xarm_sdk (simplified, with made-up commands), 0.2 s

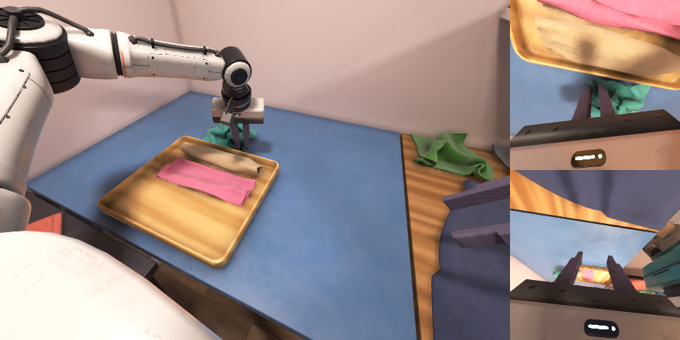R 457 -116 136, -7 61 -79, -99 -12 0, 60. L 578 363 17, 26 14 -96, -48 88 0, 16. Base. Head 32 42. Camera 141 44 398, 63 39 -67, 53 -85 0
right.set_servo_cartesian([456.8, -116.2, 135.8, -179.9, 38.1, -82.9])
right.set_gripper_position(397)
left.set_servo_cartesian([577.9, 363.3, 16.5, -179.8, 17.0, -151.1])
left.set_gripper_position(103)
base.move(0.0, 0.0, 0.0)
head.move(32.0, 42.0)

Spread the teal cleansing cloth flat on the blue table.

right.set_servo_cartesian([457.0, -116.1, 135.7, -179.9, 38.1, -82.9])
left.set_servo_cartesian([577.1, 362.7, 14.5, -179.9, 16.9, -151.1])
left.set_gripper_position(63)
head.move(32.1, 42.0)
